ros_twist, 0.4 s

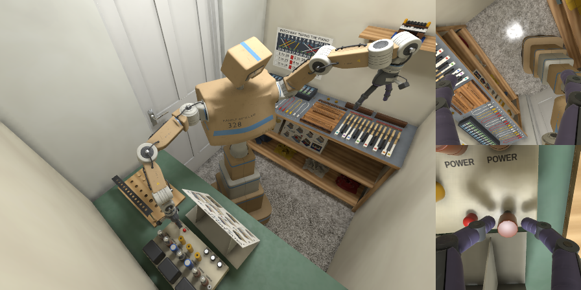R 349 -513 92, 0 0 -100, -93 -37 0, 32, tips 0 -25 146, 0 24 147. L 388 436 648, 0 0 -100, 0 -100 0, 126, tips 0 75 146, 0 -74 147. Base. Camera 880 -359 1227, -65 16 -74, 31 95 -7

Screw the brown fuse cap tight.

right_twist: {linear: {x: 0.001, y: 0.000, z: 0.000}, angular: {x: 0.01, y: -0.01, z: 1.73}}
right_gripper: {position: 0.023}
right_thumb: {thumb_x: 0.000, thumb_y: 0.010, thumb_z: 0.000}
right_index: {index_x: 0.000, index_y: -0.011, index_z: 0.000}
left_twist: {linear: {x: 0.000, y: 0.000, z: 0.000}, angular: {x: 0.00, y: 0.00, z: 0.00}}
left_gripper: {position: 0.126}
left_thumb: {thumb_x: 0.000, thumb_y: 0.000, thumb_z: 0.000}
left_index: {index_x: 0.000, index_y: 0.000, index_z: 0.000}
cmd_vel: {linear: {x: 0.000, y: 0.000}, angular: {z: 0.000}}
